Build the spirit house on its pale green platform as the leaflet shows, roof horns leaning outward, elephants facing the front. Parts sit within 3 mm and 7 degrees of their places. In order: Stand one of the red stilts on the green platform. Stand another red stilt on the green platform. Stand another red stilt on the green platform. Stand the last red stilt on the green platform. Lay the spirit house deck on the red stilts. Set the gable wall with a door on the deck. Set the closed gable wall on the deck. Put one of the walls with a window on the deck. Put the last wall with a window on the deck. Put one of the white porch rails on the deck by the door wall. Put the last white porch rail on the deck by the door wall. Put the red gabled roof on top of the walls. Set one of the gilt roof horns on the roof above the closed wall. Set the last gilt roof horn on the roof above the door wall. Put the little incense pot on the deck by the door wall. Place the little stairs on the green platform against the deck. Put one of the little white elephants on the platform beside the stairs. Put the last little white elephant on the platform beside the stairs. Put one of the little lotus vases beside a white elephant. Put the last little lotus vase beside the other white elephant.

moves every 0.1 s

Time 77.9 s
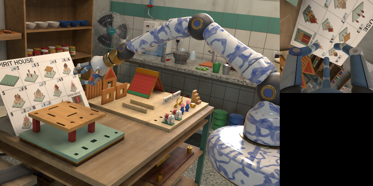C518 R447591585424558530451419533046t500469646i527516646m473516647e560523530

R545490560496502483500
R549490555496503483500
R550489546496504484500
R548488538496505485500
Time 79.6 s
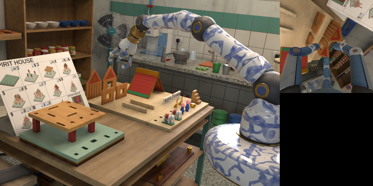C518 R481583623455584530429446546046t500469646i527516646m473516647e566526544

B533472500
B537469500
B539467500
B538468500
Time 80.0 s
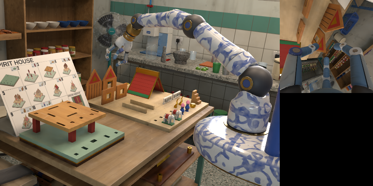C518 R475583643455584530429446546046t500469646i527516646m473516647e560526563

B536470500
B531474500
B525479500
B517486500
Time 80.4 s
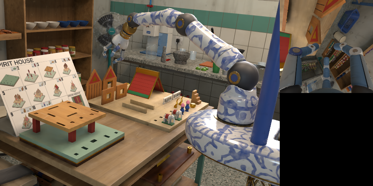C518 R470583658455584529429446546046t500469646i527516646m473516647e555526580

B509493500
hold
hold
hold
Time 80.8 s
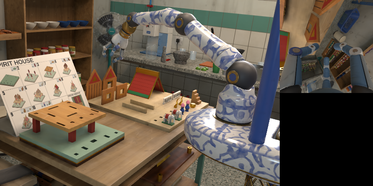C518 R469583659455584530429446546046t500469646i527516646m473516647e554526582

hold
hold
hold
R500506501t500504500i497498500m503498500
R500512502t500505500i496498500m504497500
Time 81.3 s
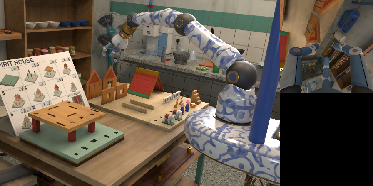C518 R469585660455584530429446546043t500471646i526515646m474515647e554526582

R500511502i496498500
R500506501t500503499i496498499m504497499
Rt500509497i488493495m512493495
Rt500502499i498499499m503499499
